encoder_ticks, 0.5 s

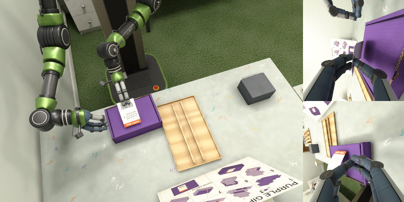R joints 19 31 51 77 -101 72, 646 -215 132, 15 62 -77, 2 -78 -62, 0, tips 0 -6 145, 12 3 146, -12 3 146. L joints -48 9 86 -27 -72 53, 575 -100 142, 96 3 -26, -26 -1 -97, 0, tips 0 6 144, 12 -6 146, -12 -7 146. Torso joints 681. Base. Camera 1051 -63 974, -47 7 -88, 30 95 -8
2267,2405,2633,2924,894,2871,0,0,-6,145,12,3,146,-12,3,146,1504,2150,3022,1737,1226,2650,0,0,6,144,12,-6,146,-12,-7,146,681,0,0,2048

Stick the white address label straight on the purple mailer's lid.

2203,2438,2547,2930,920,2866,0,0,-4,144,12,1,146,-12,1,146,1511,2183,2965,1816,1191,2638,0,0,-6,139,12,7,140,-12,6,140,681,0,0,2048
